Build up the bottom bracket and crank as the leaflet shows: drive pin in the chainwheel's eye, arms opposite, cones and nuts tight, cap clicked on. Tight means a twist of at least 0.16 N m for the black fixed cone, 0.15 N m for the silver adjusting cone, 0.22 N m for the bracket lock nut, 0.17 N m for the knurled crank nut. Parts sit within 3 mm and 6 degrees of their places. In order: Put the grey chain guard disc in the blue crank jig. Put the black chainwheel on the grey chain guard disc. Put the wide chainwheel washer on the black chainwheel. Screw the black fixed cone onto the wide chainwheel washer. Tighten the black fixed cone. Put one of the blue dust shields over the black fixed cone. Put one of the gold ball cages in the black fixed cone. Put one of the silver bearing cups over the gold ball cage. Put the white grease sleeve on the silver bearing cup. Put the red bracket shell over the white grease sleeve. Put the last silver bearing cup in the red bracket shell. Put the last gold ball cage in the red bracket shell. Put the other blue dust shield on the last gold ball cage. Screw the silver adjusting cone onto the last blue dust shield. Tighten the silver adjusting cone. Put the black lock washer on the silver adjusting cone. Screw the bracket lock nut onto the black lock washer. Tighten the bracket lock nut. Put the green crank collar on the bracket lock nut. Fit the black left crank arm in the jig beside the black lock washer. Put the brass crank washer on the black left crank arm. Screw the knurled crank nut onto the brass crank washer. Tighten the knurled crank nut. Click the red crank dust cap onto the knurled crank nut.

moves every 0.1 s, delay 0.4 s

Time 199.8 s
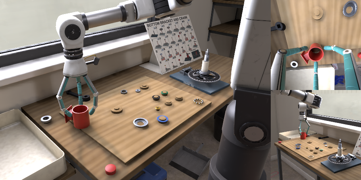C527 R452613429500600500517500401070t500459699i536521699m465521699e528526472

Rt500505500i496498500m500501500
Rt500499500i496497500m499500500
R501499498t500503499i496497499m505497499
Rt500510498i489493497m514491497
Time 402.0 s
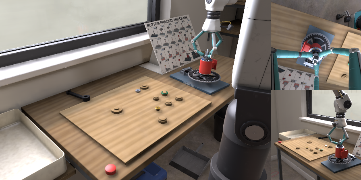C527 R591600523500600500417500444026t500482665i515508666m481513668e617454476

R497500502500514500500t500508498m517485488
R497500502500514500500
Ri481499490
Ri480500490m513483488
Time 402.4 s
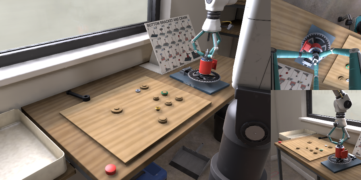C527 R591600524501600500420501440025t500483665i515509666m481512668e617454476

hold
hold
R499499499500500500500t500508498i479502490m512481488
hold
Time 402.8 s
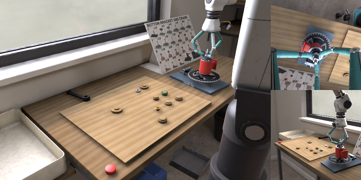C527 R590600524501600500412501453026t500482665i518507666m484514668e616454477

hold
hold
R500499499500500500500t500508498m512480487
hold
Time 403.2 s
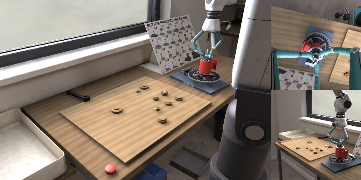C527 R590600524501600500412501453026t500482665i518507667m484514668e615454477

R500499499
hold
Rt500507498i484500492m512484489
Rt500503499i493500497m505493496
Rt500499500i500500501m500500501
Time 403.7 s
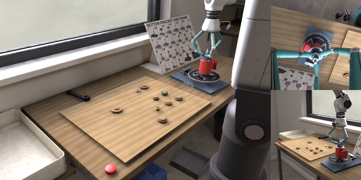C527 R590600524501600500412501452026t500482666i517508667m483513668e615453477

Ri501501500m499501500
Rt500498500i502501500m498501500
Rt500497500i503501500m497501500
Rt500495500i504502500m496502500
Rt500495501i504503501m496501500
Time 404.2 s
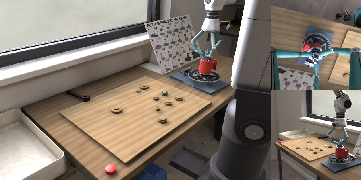C527 R590599524501600500412501452027t500481666i517508667m483513668e615453476

Ri502503500m497500499
Rt500498501
Ri500501500m499499499
R499494499500501500500m500499500
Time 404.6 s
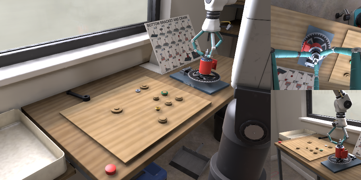C527 R590600524501600500412501453034t500478666i521510667m480514668e615453476

R498490501500502501500
R498485501
R499484500
R500488499
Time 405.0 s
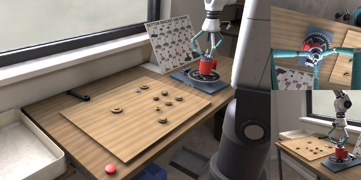C527 R590600524501600500412501453040t500474667i522513667m477514667e615453476

R500493498
hold
hold
R500487499
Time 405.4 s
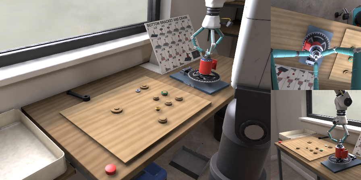C527 R590596525500600500411500455040t500474667i523513667m477513668e616451475

R498477498
R489470492500496500500
R479472484500492500500
R471482478500485500500
R468493477500481500500
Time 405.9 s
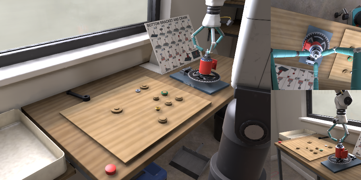C527 R590594524500600500411500455040t500474667i523513667m477513668e616450474

R469503478500477500500
R472508480500476500500
R475511481499475500500
R476512483499476500500
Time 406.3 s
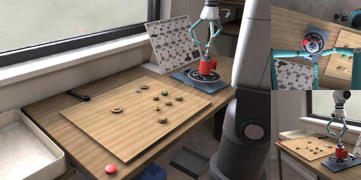C527 R585586521500600500415500448040t500474667i523513667m477513668e615443471

R478513484500476500500
R480513485500476500500
R481514485500476501500e500520511
R481514486500475501500e501522511
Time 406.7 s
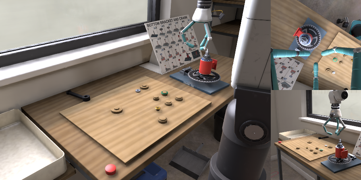C527 R575588515500600500431500427040t500474667i523513667m477513668e612443473

R482514486500475501500e500522511
R482514486500476500500e498521511
R482514486500476500500e496522511
R482514486500476500500e498521510
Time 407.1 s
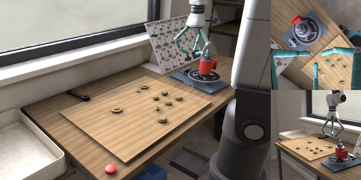C527 R568592510500600500454500411040t500474667i523513667m477513668e610447476

R483514486500476500500
R483514487501476500500
R483515486501475500500
R482515486501475500500
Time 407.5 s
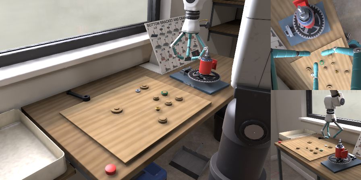C527 R562597506500600500481500402040t500474667i523513667m477513668e609453479

R482515485500476500500
R481515485500476500500
R480516483500476500500
R479517482500476500500
